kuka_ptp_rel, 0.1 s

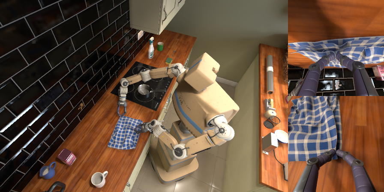R joints 56 38 -54 48 -63 8 126, 524 -287 935, 30 57 -76, 79 -60 -14, 0, tips 0 -8 147, 0 8 147. L joints 48 -1 -79 78 -24 -54 -14, 438 -107 940, 54 -41 -73, 60 80 0, 0, tips 0 7 147, 0 -8 148. Torso joints 630. Camera 625 515 2165, -24 -60 -77, -94 34 3

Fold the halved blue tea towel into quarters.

L: PTP_REL {A1 0.01, A2 0.26, A3 0.08, A4 0.11, A5 -0.07, A6 0.14, A7 -0.03}
